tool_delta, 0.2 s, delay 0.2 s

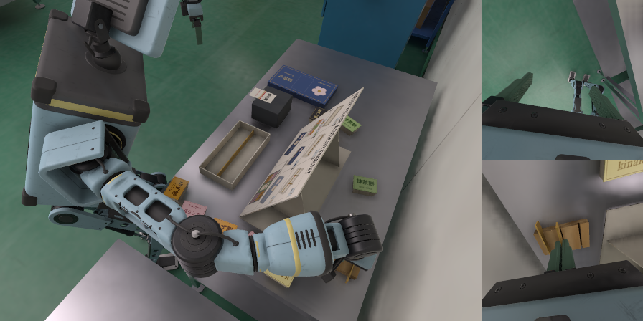R 251 763 273, 11 98 17, -85 1 52, 2. L -170 629 1086, 0 100 1, 24 1 -97, 110. Base. Camera 1677, 0 80 60, 100 0 0

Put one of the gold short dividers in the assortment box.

R557533451499501497499 L500500500 B500500500
